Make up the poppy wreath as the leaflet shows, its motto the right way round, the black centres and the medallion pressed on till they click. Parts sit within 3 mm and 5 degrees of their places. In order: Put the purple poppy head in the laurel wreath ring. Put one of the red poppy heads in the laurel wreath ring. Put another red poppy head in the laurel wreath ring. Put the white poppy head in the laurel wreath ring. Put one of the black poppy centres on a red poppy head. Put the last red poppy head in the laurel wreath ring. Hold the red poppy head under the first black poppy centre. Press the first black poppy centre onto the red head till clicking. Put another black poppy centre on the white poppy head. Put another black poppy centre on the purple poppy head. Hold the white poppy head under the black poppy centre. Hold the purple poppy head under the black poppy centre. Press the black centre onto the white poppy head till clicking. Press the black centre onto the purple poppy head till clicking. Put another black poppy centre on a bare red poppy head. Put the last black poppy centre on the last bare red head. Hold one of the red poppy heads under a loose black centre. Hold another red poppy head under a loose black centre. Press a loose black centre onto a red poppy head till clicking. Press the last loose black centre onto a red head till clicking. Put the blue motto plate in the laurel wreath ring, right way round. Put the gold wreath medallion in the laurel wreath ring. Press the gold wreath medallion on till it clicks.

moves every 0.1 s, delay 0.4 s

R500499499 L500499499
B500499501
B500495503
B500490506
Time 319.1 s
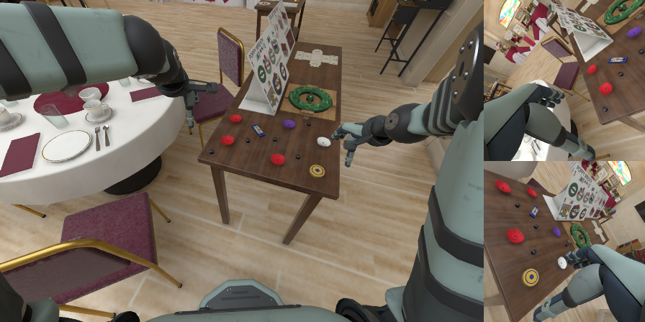C551 R568600339500600500494500600080t513490603i518589604m503590605r489590602e540509272 L466579353500600499505499400080t513510603i518411604m503411605r489410602e434511270

B501485509
B501480512
B501475515
B501470518
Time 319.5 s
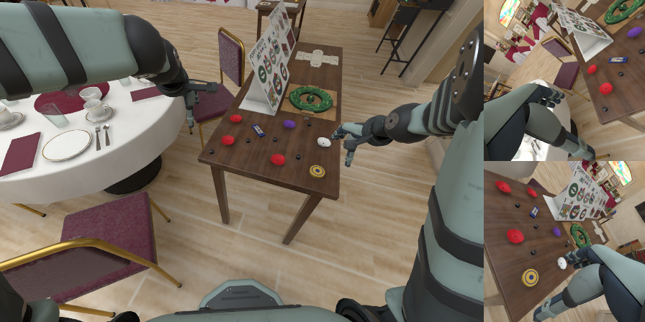C551 R568599339500600500494500600080t513490603i518589604m503590605r489590602e541509272 L467579353500600499505499400080t513510603i518411604m503411605r489410602e435511270

B501465521
B501461524
B502457526
R501500499 B503453528
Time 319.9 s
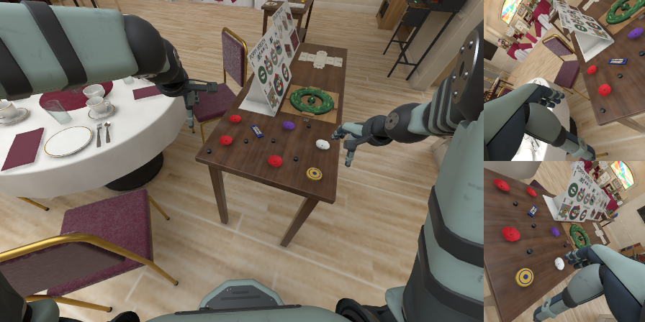C551 R568599339500600500494500600080t513490603i518589604m503590605r489590602e541509272 L466579353500600499505499400080t513510603i518411604m503411605r489410602e434511270

B503450530
B502446533
B503443535
B503440537
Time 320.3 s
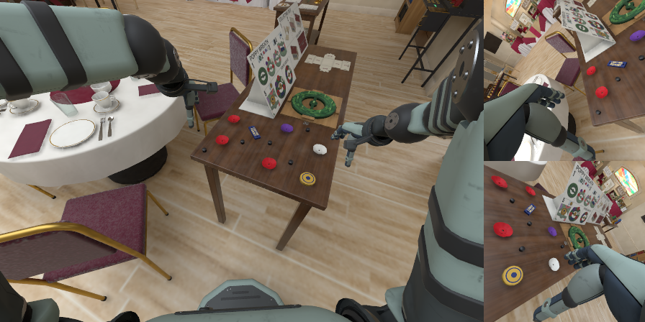C551 R568599339500600500494500600080t513490603i518589604m503590605r489590602e541509273 L466579353500600499505499400080t513510603i518411604m503411605r489410602e434511271

B503437538
B504434539
B504433541
B504432542
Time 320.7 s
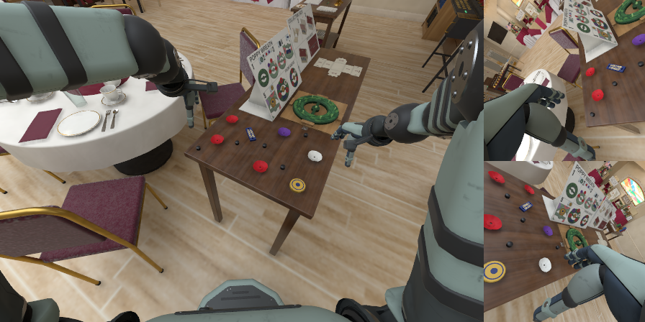C551 R568599339500600500494500600080t513490603i518589604m503590605r489590602e538509272 L466579353500600499505499400080t513510603i518411604m503411605r489410602e431511271

B504430542
B504429543
B504429544
B505429543
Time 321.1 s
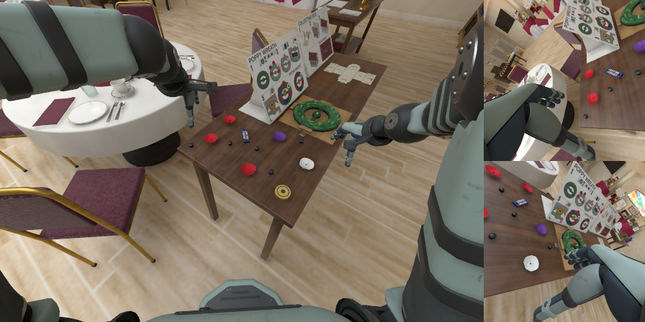C551 R568600339500600500494500600080t513490603i518589604m503590605r489590602e540509273 L466579353500600499505499400080t513510603i518411604m503411605r489410602e434511270

B505429543
B504429543
L499500499 B504430542
B504431541
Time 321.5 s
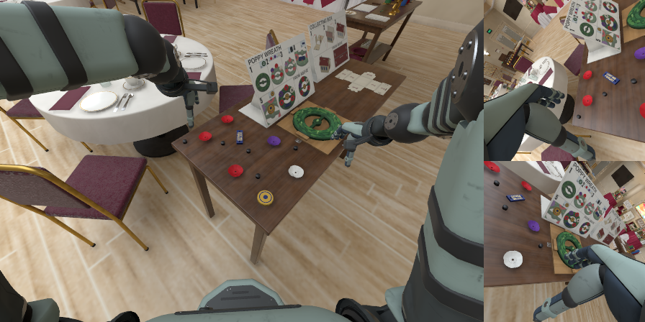C551 R568600339500600500494500600080t513490603i518589604m503590605r489590602e540509273 L466579354500600499505499400080t513510603i518411604m503411605r489410602e434511271

B504433541
B504435540
B503438538
B503440536
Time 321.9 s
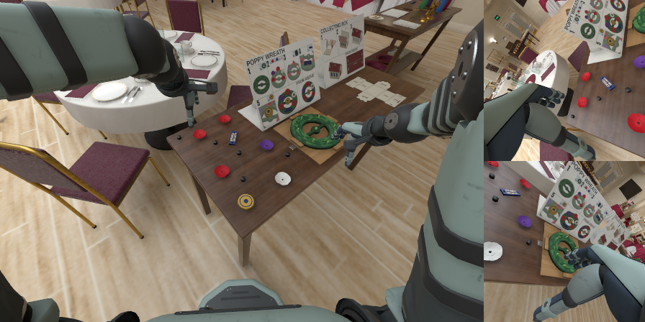C551 R568600339500600500494500600080t513490603i518589604m503590605r489590602e540509273 L466579353500600499505499400080t513510603i518411604m503411605r489410602e433511270

B503443534
B503447533
B502450531
B502453528
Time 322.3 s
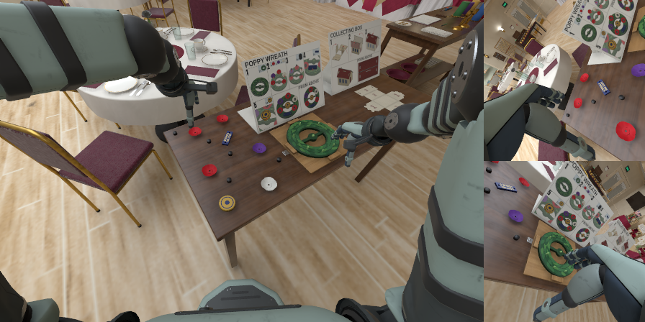C551 R568600339500600500494500600080t513490603i518589604m503590605r489590602e538509272 L466579353499600499505499400080t513510603i518411604m503411605r489410602e431511271

B502457525
B502462523
B501466521
B501471518
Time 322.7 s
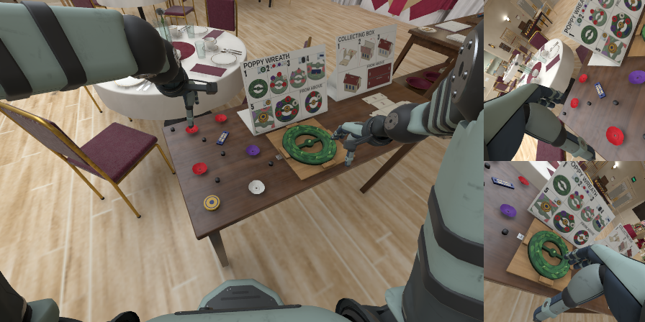C551 R568600339500600500494500600080t513490603i518589604m503590605r489590602e540509272 L466579353499600499505499400080t513510603i518411604m503411605r489410602e433511270

B501475515
B501480512
B500485509
B500491506
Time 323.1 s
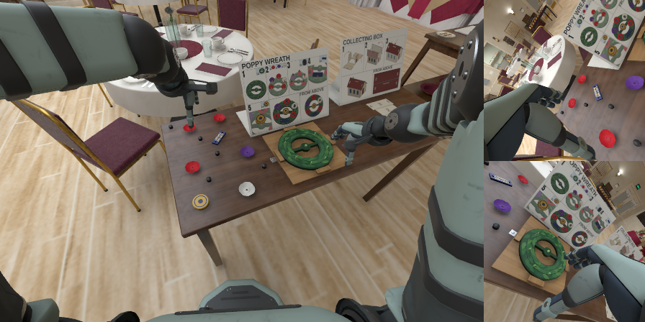C551 R568600339500600500494500600080t513490603i518589604m503590605r489590602e540509272 L466579353499600499505499400080t513510603i518411604m503411605r489410602e433511270

B500495503
B504496502
B513491504
B524483508
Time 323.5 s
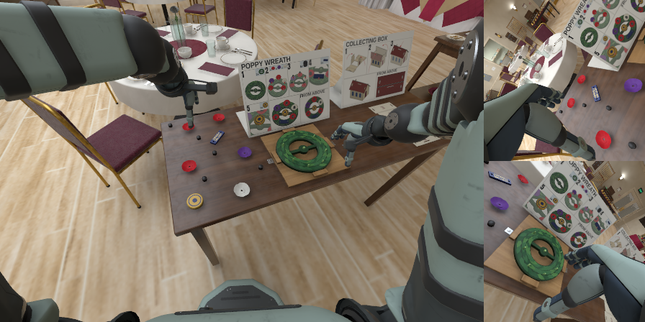C551 R568600339500600500494500600080t513490603i518589604m503590605r489590602e539509272 L466579353499600499505499400080t513510603i518411604m503411605r489410602e433511270

B534475511
B542470514
B548466515
B550464516
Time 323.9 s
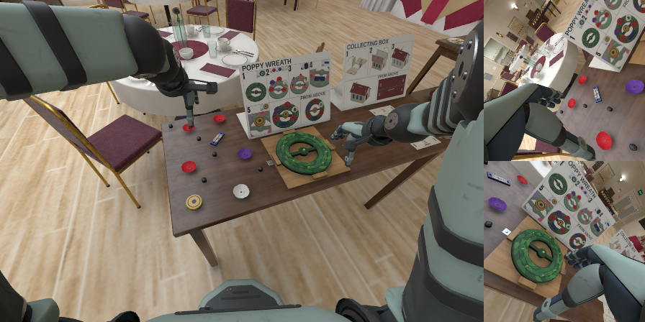C551 R569599340500600500494500600080t513490603i518589604m503590605r489590602e542509275 L467579354500600500505500400080t513510603i518411604m503411605r489410602e435511273

B550464516
B546467516
B540471514
B531477510
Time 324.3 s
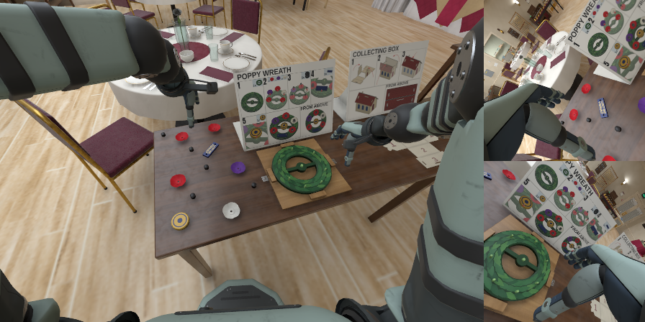C551 R568600339500600500494500600080t513490603i518589604m503590605r489590602e540509273 L466580354499600499505499400080t513510603i518411604m503411605r489410602e434511270

B522484507
B510493503
hold
hold
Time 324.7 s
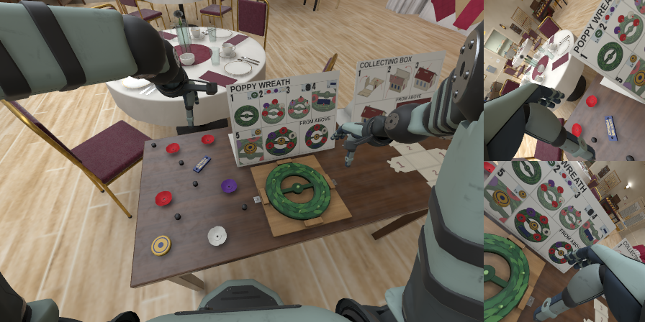C552 R568600338500600500494500600080t513490603i518589604m503590605r489590602e539508271 L466580353499600499505499400080t513510603i518411604m503411605r489410602e433511268

hold
hold
hold
hold
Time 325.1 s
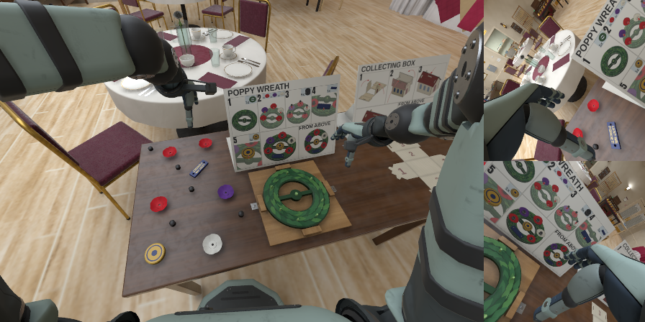C551 R568599338500600500494500600080t513490603i518589604m503590605r489590602e541508272 L466579353500600500506500400080t513510603i518411604m503411605r489410602e434511270

hold
hold
L499499498
Lr500504501
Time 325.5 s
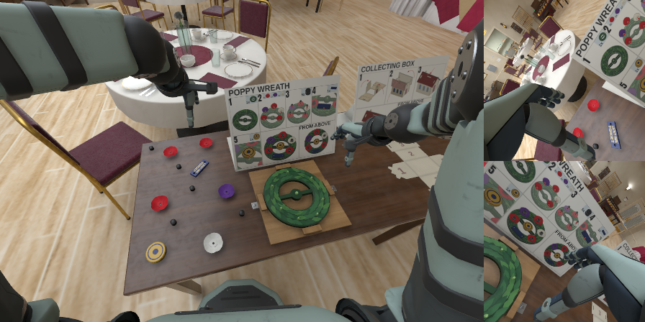C552 R568600339500600500494500600080t513490603i518589604m503590605r489590602e540509272 L466580353499600499505499400080t513510603i518411604m503411605r489410602e433511270

Li501500500m501500500r500524499
Li502500500r501551481
Lm502500500r502551460
Lr503532456
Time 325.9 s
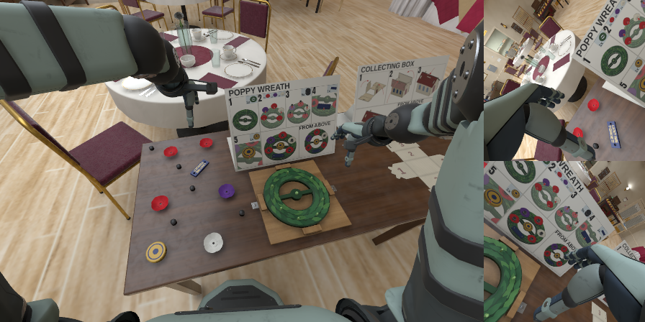C551 R568599339500600500494500600080t513490603i518589604m503590605r489590602e540509273 L466579353500600499505499400080t513510603i518411604m503411605r489410602e434511270

Lr502509470
R500500499
Lr500500496
Lr500500498
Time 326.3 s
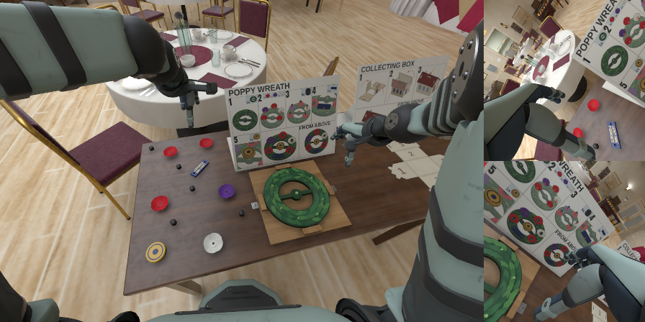C551 R568600339500600500494500600080t513490603i518589604m503590605r489590602e540509272 L466580353500600499505499400080t513510603i520411604m505411605r491466568e434511270

Rr500496501
Ri501500500m501500500r500476499
Ri502500500r501449481
Rm502500500r502449459
Rr503469458
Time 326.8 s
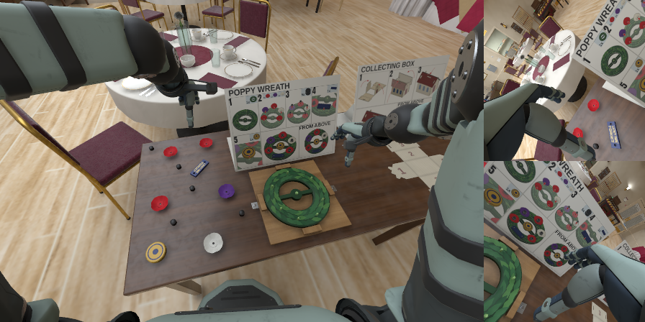C551 R568600339500600500494500600080t513490603i518589604m503590605r489590602e540509272 L466580353500600499505499400080t513511603i520411604m505411605r492467556e434511270

Rr502491470
hold
Rr500500495
R497500499t500503501i500495501m500497500 L500502500t500497501i500505501m500503500
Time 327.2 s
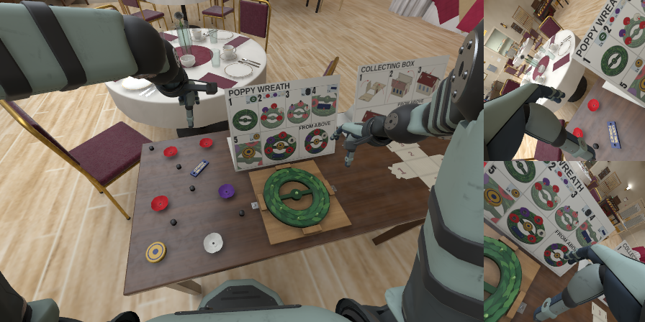C551 R568600339500600500494500600080t513490603i519589604m505590605r491536576e540509273 L466580353500600499505499400080t513511603i520411604m505411605r492466555e434511270

R490502498500498500500t500506501i500492501m500494500 L499508503t500494501i500508501m500506500
R481506498500496500500t500509501m500491500 L498517509501501500500t500491501m500509500
R469511498500494500500t500504501i500495500m500495500 L497529516501502499500t500496501i500505500m500505500
R460517497500493500500t500504500i500497500m500495500e488503500 L496537522500502499500t500496500i500503500m500505500
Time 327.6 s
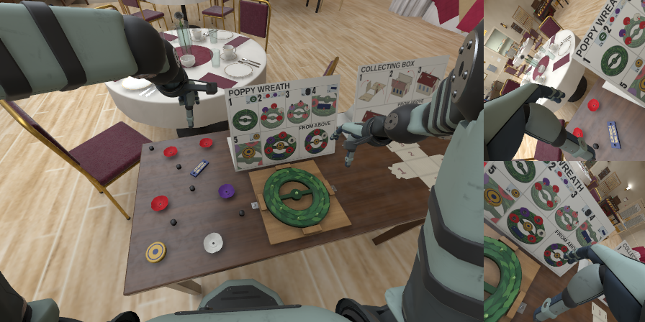C551 R568600339500600500494500600080t513490603i520588605m505589605r492534556e540509273 L466580354500600499505499400080t513510603i520412605m505411605r492466555e434511270

R453520497500492500500t500503500m500499500e497500498 L495543527500503500500t500497500m500501500
R451521496501491501500t500499500e503499500 L496546528501503500500t500501500
R451522495501491501500t500501500m500498500e505501505 L496546528501503500500t500499500m500502500
R451523495500491500500t500502500i500499500e506504509 L495546528501503500500t500498500i500501500
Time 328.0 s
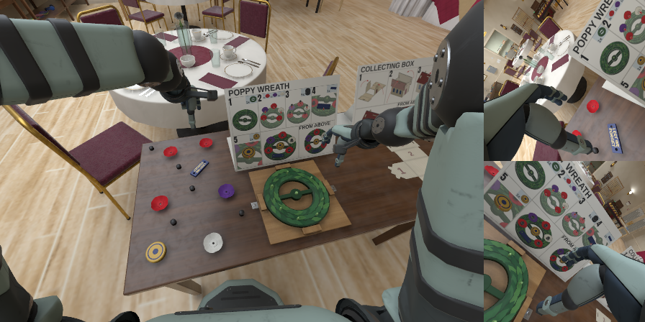C551 R558604338500600500487500599072t513497605i520580605m505582605r492534556e535510273 L465589359500600500504500400072t513503605i520420605m505418605r492466555e433517278

R450523496500490500500t500499500m500499500e507507514 L495547529501503500500t500501500m500501500
R450523496500490500500t500501500m500499500e506510518 L495547529500503500500t500499500
R451523496501491501500t500503500i500498500m500497500r500500499e499513521 L495546528500503500500t500497500i500502500m500502500
R451523496501491501500t500499500i500501500m500499500e493517522 L496544525501502500500t500501500i500499500m500501500
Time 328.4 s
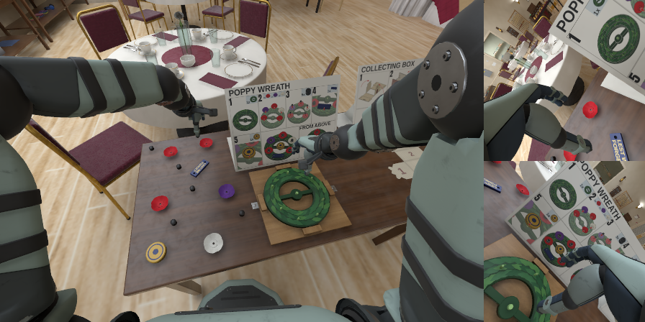C551 R535615336500600500473500596067t513499605i520579605m505579605r492534556e537510273 L463611373500600500499500400067t513501605i520421605m505421605r492466555e435530291

R451523496500491500500t500499500i500501500e492520523 L496537521501502500500t500501500i500499500
R451523495500491500500t500499500m500501500e491522524 L496528516501502500500t500501500m500499500
R452523495500491501500m500501500r500500501e494525526 L498517509
R455522495500491500500e494527525 L499509504
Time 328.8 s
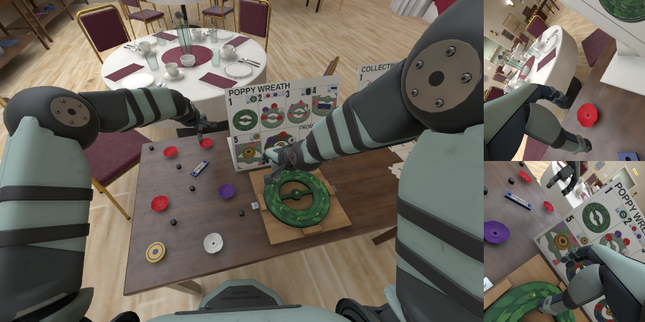C551 R517624334500600500461500592064t513500605i519577605m505578605r492534555e536515281 L461629384500600499495499400065t513500605i519423605m505422605r492466555e439549301

R462519497500493500500e495526521
R471514497501495500500e497522517
R482509497501496501500e497515510
R491504498e496508505
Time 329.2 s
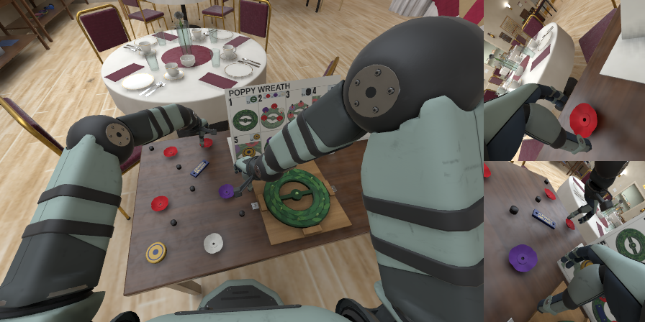C551 R496634332500600499448501585066t513499605i520579605m505578605r492534555e533525290 L460641390500600500493500400066t513501605i520421605m505421605r492466555e441559304

R497501499500499500500
hold
hold
hold
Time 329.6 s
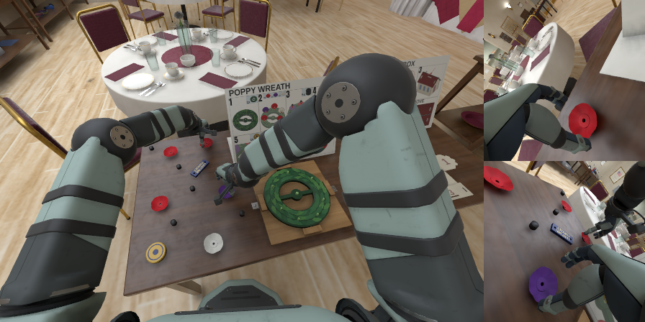C551 R485640332500600500442500581066t513500605i520579605m505578605r492534556e531531295 L460641390500600500493500400066t513500605i520421605m505421605r492466555e441559304

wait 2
R501499498
L501498498
hold
R501499499
hold
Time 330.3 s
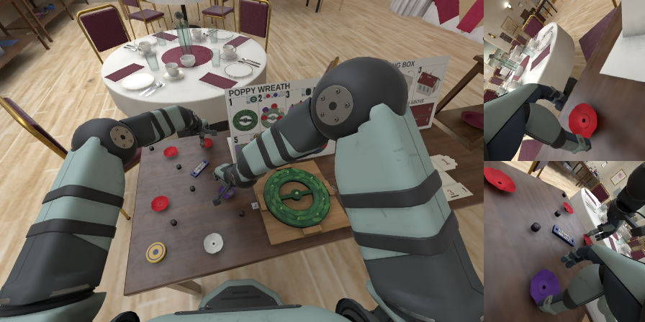C551 R484640332500600500441500581066t513500605i520579605m505578605r492534556e531531295 L460641390500600500493500400066t513500605i520421605m505421605r492466555e441559304

hold
R503506498
R505514498t500499500i500499500m500499500
R505517498t500502500i500496500m500495500
R503514499t500503500i500495500e504515511
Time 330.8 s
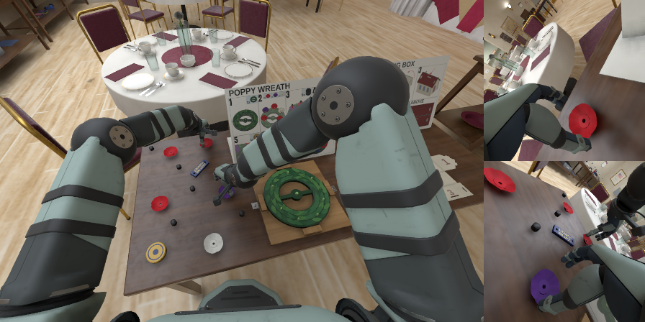C551 R485640331500600500441500581066t513500605i520579605m505578605r492534556e531531295 L460641390500600500493500400066t513500605i520421605m505421605r492466555e441559304

R501509499i500495500m500495500e507512510
Rt500502499i500495500m500495500e508508507
Rt500502499i500495500m500495500
Rt500503500i500495500m500495500
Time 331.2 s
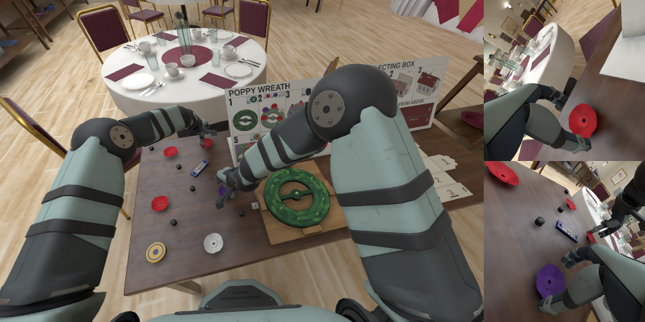C551 R486646331500600500441500581063t513500605i519576605m505576605r492534556e532536298 L460641390500600500493500400066t513500605i520421605m505421605r492466555e441559304

Rt500505500i500495500m500495500
R500500499t500506500i500495500m500495500
Rt500501500i501500500m500499500
Rt500505500i500498500m500498499r500500499
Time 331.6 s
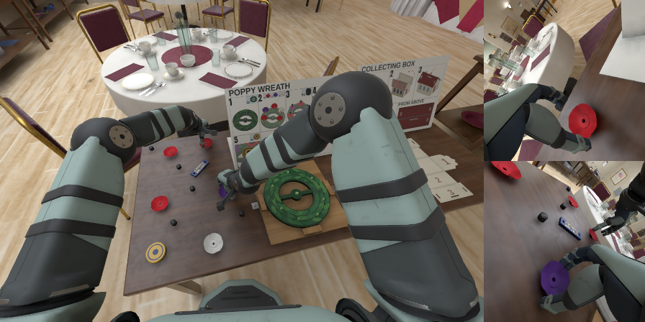C551 R486647331500600500441500581053t513504604i519570605m505569605r492534556e533537300 L460641390500600500493500400066t513500605i520421605m505421605r492466555e441559304

Rt500508500i500497500m500498499r500500497
hold
Rt500509500i500496500m500496500
Rr500500498
Rt501508500r500500498
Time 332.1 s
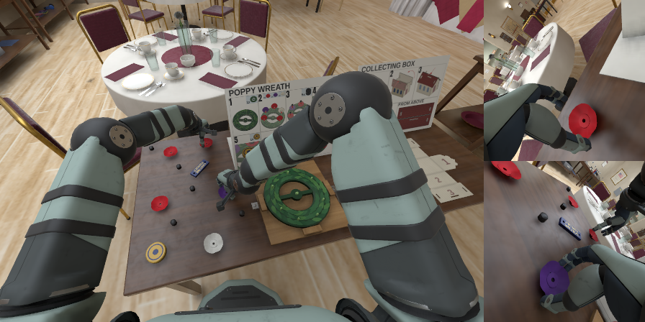C551 R486647331500600500441500581050t513505604i520568605m505567605r492534555e533537300 L460641390500600500493500400066t513500605i520421605m505421605r492466555e441559304

Ri499495499m500496499r500500498
hold
Rr500500498
R500498499
R500493499
R503486499
